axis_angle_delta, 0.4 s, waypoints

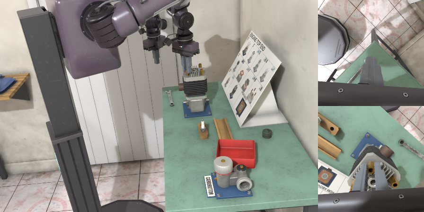R 429 -4 210, 0 0 -100, -31 95 0, 12. L 427 321 151, 0 0 -100, 97 25 0, 0. Base. Camera -166 -1191 755, 31 83 -47, 91 -41 -11

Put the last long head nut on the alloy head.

right position: 0.0 0.0 -0.1; rotation: 0.00 0.00 -1.00 50.6; gripper: 0.0
left position: 0.0 0.0 0.0; gripper: 0.0
base: 0.0 0.0 0.0
